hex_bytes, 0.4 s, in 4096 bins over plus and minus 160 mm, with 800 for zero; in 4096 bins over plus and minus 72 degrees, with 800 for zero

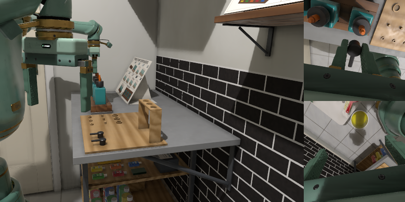R -179 118 460, -1 100 0, -96 0 29, 110. L -296 152 1281, 1 100 0, 31 -1 -95, 25. Base. Camera 375, 1 23 97, 100 -3 0

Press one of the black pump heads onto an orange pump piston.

8008008008008008000008463187B3800800800DDE800800800
